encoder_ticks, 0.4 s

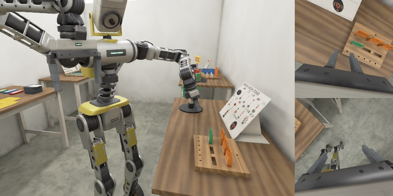R joints -11 123 24 115 123 -85 34, 348 -319 1165, 0 0 -100, 0 -100 0, 110. L joints 68 67 -89 121 50 -82 102, 405 319 917, 28 25 -93, 67 -74 0, 36. Torso joints 472. Base. Camera 825 -543 1277, -65 69 -31, 73 68 -1
1920,3446,2324,3361,3452,1079,2439,110,2822,2811,1036,3430,2621,1113,3207,36,472,0,0,2048

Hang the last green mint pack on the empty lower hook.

1920,3446,2324,3361,3452,1079,2439,110,2823,2698,1069,3306,2650,1017,3360,36,472,0,0,2048
